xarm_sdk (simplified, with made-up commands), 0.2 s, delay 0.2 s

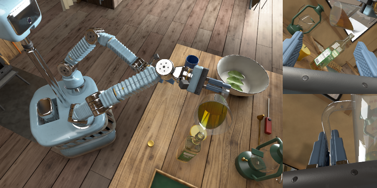R 619 -561 392, 66 -75 9, -43 -47 -77, 10. L 546 -324 186, 36 -90 26, -77 -13 63, 94. Camera 209 -764 869, 23 50 -84, 93 -37 3
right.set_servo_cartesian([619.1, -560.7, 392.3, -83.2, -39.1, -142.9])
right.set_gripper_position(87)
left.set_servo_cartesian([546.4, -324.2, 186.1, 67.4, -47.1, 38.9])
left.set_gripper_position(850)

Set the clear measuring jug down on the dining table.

right.set_servo_cartesian([621.5, -559.0, 392.0, -82.6, -41.0, -143.3])
right.set_gripper_position(0)
left.set_servo_cartesian([544.0, -320.0, 188.3, 68.6, -48.0, 38.0])
left.set_gripper_position(506)
